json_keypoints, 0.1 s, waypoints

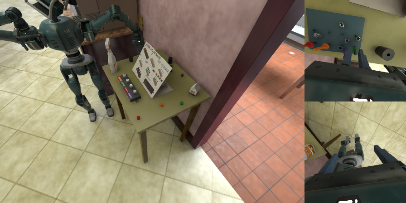R 279 -139 360, -1 0 -100, 0 -100 0, 110. L 121 643 71, 26 4 -97, 14 -99 -1, 20. Base. Camera 1412 316 907, -59 21 -78, 33 94 1
{"right": {"points": [280.4, -139.2, 480.0, 279.0, -73.8, 360.2, 279.0, -203.8, 359.8]}, "left": {"points": [90.0, 637.7, 187.0, 123.4, 623.1, 71.0, 118.0, 662.4, 71.3]}, "base": [0.0, 0.0, 0.000]}

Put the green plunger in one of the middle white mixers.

{"right": {"points": [279.1, -139.3, 479.7, 279.1, -74.1, 359.9, 279.0, -204.1, 359.6]}, "left": {"points": [90.0, 637.9, 188.4, 122.5, 629.5, 72.4, 118.9, 656.0, 72.6]}, "base": [-0.4, 0.7, -0.001]}
